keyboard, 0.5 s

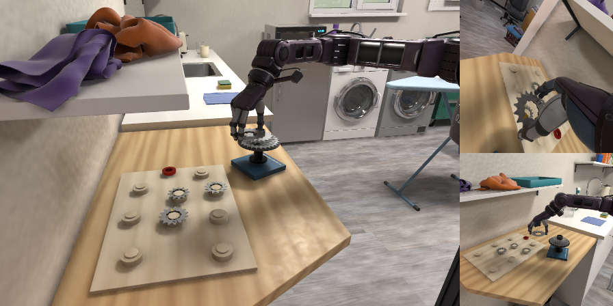R 46 282 694, -1 100 -3, -67 -3 -74, 69, tips 13 -2 104, 20 80 106, 6 80 105, -8 35 50, -18 34 45. Base. Camera 1335, 0 44 90, 100 0 0

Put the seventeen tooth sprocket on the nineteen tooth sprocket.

> d29 f21 w106 q3 l1 x15
